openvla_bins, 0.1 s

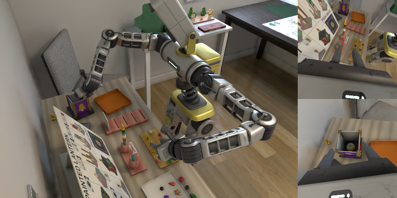R -382 -27 1359, -54 26 80, 64 -49 59, 86. L 35 174 950, -47 3 88, 81 -38 44, 32. Base. Camera 1003, -1 -77 -64

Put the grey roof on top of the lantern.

128 138 118 128 117 119 199 128 128 128 128 128 128 73 128 128 128
